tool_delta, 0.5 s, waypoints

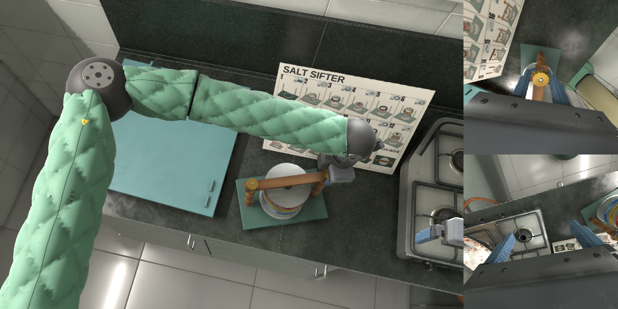R 465 784 109, 0 100 0, -97 0 24, 110. L 250 880 304, 0 100 0, 5 0 -100, 39. Camera 1088, 0 93 38, 100 0 0

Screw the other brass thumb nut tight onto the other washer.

R500500500 L500500499501500411500
